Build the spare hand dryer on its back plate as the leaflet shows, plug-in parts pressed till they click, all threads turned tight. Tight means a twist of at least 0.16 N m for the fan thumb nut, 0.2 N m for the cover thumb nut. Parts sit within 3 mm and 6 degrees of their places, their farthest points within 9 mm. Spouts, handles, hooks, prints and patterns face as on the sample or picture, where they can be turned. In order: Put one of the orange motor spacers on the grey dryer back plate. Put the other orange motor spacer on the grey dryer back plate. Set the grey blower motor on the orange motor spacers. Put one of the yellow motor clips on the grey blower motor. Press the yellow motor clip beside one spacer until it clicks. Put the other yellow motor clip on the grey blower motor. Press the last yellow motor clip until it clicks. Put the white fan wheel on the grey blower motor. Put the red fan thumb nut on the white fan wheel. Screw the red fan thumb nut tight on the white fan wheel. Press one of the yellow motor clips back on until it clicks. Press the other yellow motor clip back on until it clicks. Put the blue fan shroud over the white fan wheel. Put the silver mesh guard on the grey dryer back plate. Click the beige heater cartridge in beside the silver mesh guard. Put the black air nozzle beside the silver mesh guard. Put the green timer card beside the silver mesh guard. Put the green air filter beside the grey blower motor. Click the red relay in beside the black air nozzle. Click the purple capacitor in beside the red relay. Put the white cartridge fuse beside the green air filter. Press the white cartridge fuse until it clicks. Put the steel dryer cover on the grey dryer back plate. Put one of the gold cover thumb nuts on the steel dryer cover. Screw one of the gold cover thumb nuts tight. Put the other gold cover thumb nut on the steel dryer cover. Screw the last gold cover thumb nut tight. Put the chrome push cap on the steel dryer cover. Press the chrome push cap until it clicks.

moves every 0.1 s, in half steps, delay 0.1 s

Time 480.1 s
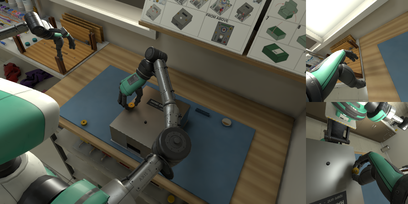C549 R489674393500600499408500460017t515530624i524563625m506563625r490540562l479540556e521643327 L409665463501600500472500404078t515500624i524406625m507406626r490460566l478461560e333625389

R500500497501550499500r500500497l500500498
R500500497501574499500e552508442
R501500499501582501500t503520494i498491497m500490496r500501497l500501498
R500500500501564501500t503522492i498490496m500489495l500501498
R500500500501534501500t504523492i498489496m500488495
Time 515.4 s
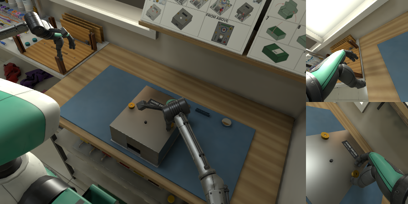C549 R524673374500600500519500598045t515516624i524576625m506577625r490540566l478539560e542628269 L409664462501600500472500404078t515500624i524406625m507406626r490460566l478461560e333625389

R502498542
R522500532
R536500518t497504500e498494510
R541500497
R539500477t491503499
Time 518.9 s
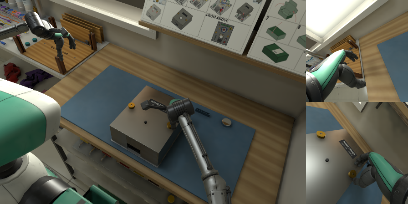C549 R526673373499600500520500598045t508516624i524576625m506577625r490540566l478539560e542629267 L410664462501600500472500404078t515500624i524406625m507406626r490460566l478461560e334625389

R482500536t505496501
R498500538t505501501e498482535
R505500526t504506500
Rt502510500
Rt500511499
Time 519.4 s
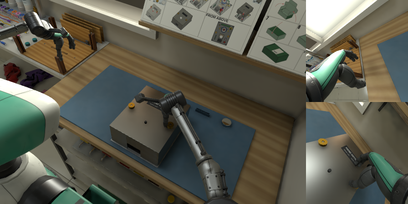C549 R523673380499600500519500598051t516510625i524576625m506577625r490540566l478539560e542625274 L409665463501600500472500404078t515500624i524406625m507406626r490460566l478461560e333625389

Rt499510499
R506500500t498508499
R518500505
R532500508t498502500
R540500495
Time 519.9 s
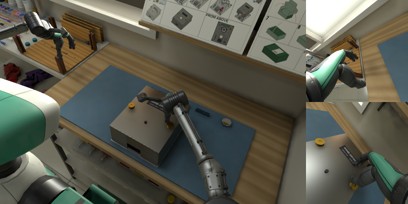C549 R527673381499600500520500598039t518522624i524576625m506577625r490540566l478539560e542626274 L409665463501600500472500404078t515500624i524406625m507406626r490460566l478461560e333625389

R535502478t496498501
R518500464t497496501
R498500458t497493501
R478500465t499491501
R464500479t501490501
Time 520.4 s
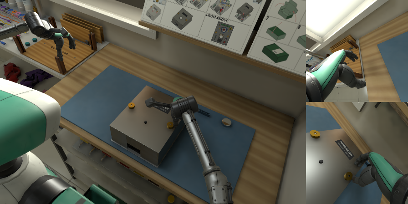C549 R530674374499600500519500598042t511520624i524576625m506577625r490540566l478539560e542629267 L410664463501600500472500404078t515500624i524406625m507406626r490460566l478461560e334625389

R460500502t503494500
R464500520t504497500
R481500535t503501500e499482537
R500500538t502503500e498482538
R522500532t500504500
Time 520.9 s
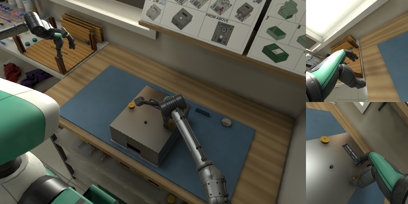C549 R524673379499600500519500598049t517513625i524576625m506577625r490540566l478539560e542626273 L409664463501600500472500404078t515500624i524406625m507406626r490460566l478461560e333624389

R536500518t499505499
R542500498t496506499
R540500478t491505499
R524502461t489500500
R503502453t491494501
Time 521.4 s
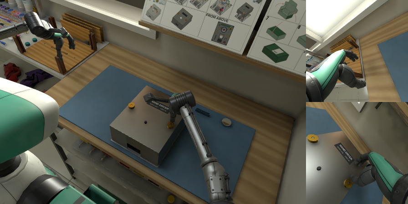C549 R531673378499600500520500598035t515526623i524576625m506577625r490540566l478539560e542628270 L409665463501600500472500404078t515500624i524406625m507406626r490460566l478461560e333624389

R478502463t495491501
R464500479t499491501
R460500502t501494501
R467500520t503497501
R482500533t504500501e498480538
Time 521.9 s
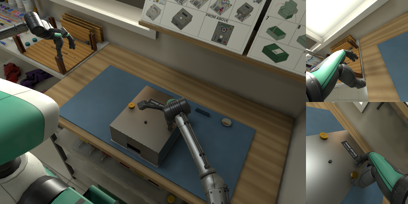C549 R524674375499600500519500598049t511513625i524576625m506577625r490540566l478539560e542628269 L409664463501600500472500404078t514500624i524406625m507406626r490460566l478461560e333624389

R502500540t504503500
R522498532t503507500
R536500521t500509499
R544500500t497509499
R544500480t490509499
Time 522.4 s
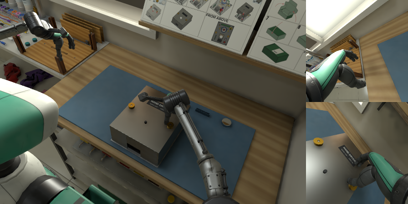C549 R528674381499600500520500598043t525519624i524576625m506577625r490540566l478539560e542626274 L409665463501600500472500404078t514500624i524406625m507406626r490460566l478461560e333624389

R532502461
R507502452t489496500
R477500456t493493500
R461494465t497492501
R471494481t501494501
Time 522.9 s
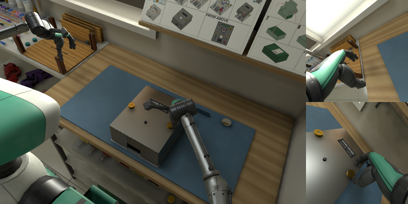C549 R528673372499600501519500598041t510520623i524576625m506577625r490540566l478539560e542630265 L410664462501600500472500404078t515500624i524406625m507406626r490460566l478461560e334624389

R489498494t504497501
Rt505499500
hold
hold
hold
hold
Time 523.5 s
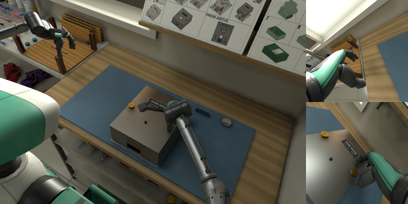C549 R526673371499600500519500598044t515517624i524576625m506577625r490540566l478539560e542630264 L409665463501600500472500404078t514500624i524406625m507406626r490460566l478461560e333624389

R488502519
R479504536e499478542
R485504545
R502500542
R520500530t499503500
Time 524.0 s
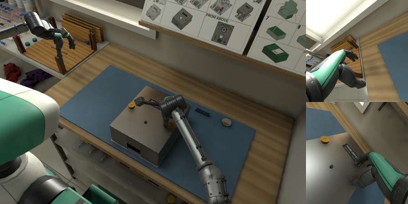C549 R524674379499600500519500598047t517514624i524576625m506577625r490540566l478539560e542626273 L409665463501600500472500404078t515500624i524406625m507406626r490460566l478461560e333625389

R536500518t497504500
R543500495t496503500
R539500477t493501500
R524502461t492497500
R503502456t493493501
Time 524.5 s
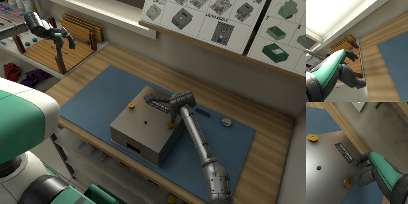C549 R531674378499600500520500598036t514525623i524576625m506577625r490540566l478539560e542628270 L409665463501600500472500404078t514500624i524406625m507406626r490460566l478461560e333625389

R478502463t497491501
R462498478t500492501
R459498500t503497500
R464500520t504500500
R481500535t504502500e498478538
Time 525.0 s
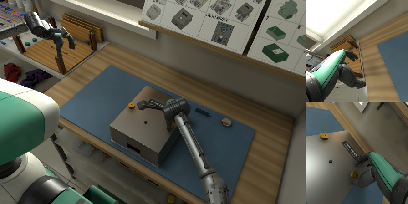C549 R524674375499600500519500598047t513514624i524576625m506577625r490540566l478539560e542628269 L409664463501600500472500404078t515500624i524406625m507406626r490460566l478461560e333625389

R502500542t503503500
R525498535t501503500
R539500518
R544500494
R540502476t495500500
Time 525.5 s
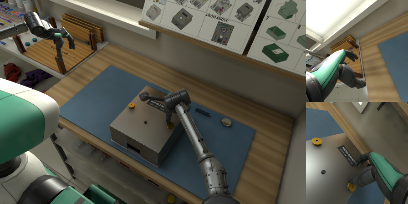C549 R529674382499600500519500598040t520521624i524576625m506577625r490540566l478539560e542626274 L409665463501600500472500404078t515500624i524406625m507406626r490460566l478461560e333625389

R522502460t493497500
R501502452t494494500
R476498454t497491500
R461494468t500493500
R471494484t502498500
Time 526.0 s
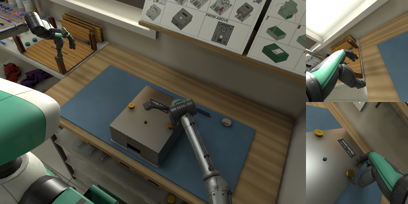C549 R528673372499600501519500598045t512517624i524576625m506577625r490540566l478539560e542630265 L410664462501600500472500404078t515500624i524406625m507406626r490460566l478461560e334625389

R489498494
hold
Rt501501500
hold
hold
hold
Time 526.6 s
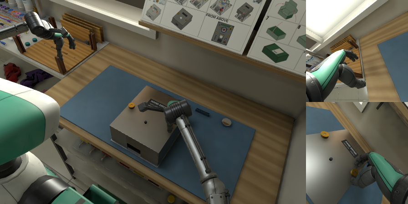C549 R526673371499600500519500598045t514517624i524576625m506577625r490540566l478539560e542630264 L409665463501600500472500404078t515500624i524406625m507406626r490460566l478461560e333625389

Rt501505500i500495500m500496500
hold
Ri500495500m500495500
Rt500500501i500499500m500500501
Rt500506499i499497499m500497499r500500499l501500499
Rt500501500i500499500m500499500r500501500l501500500
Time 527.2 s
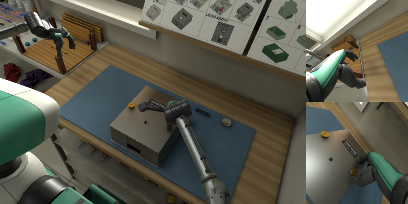C549 R526673371499600500519500598033t515523624i523570625m506571625r490540566l479539559e542630264 L409665463501600500472500404078t515500624i524406625m507406626r490460566l478461560e333625389

R500500497t500505499i500497500m500496499
R499500493t501513497i499493499m500494498r500501498l500501498
R497502491500488500500t500500501i500501500m500500501r500500501l500501500
R497500494500466500500t500497501m500502501r500500501
R499500499500440500500t500494502l500500501e499502496
R500500500500418500500t500497500
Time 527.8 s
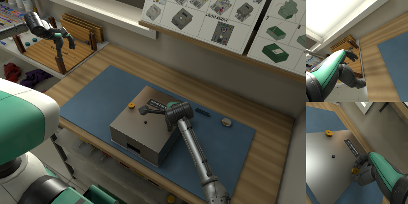C549 R526674370499600500503500600030t515524624i524570625m506570625r490540566l479540559e542631263 L409664463501600500472500404078t514500624i524406625m507406626r490460566l478461560e333625389

R503498500500406500500
R501500499500402500500
R500500500500402500500
R500500500500402500500e502500572
R500500500501402501500
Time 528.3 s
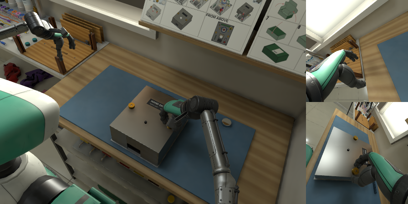C549 R526674369500600500428500569033t515523624i524570625m506570625r490541566l479540559e543632275 L410665463501600500472500404078t515500624i524406625m507406626r490460566l478461560e333625389

R500500500500402500500e492496588
R499498501500402500500
R500498500500402500500e479494594
R500500500500410500500
R500500500499424499500
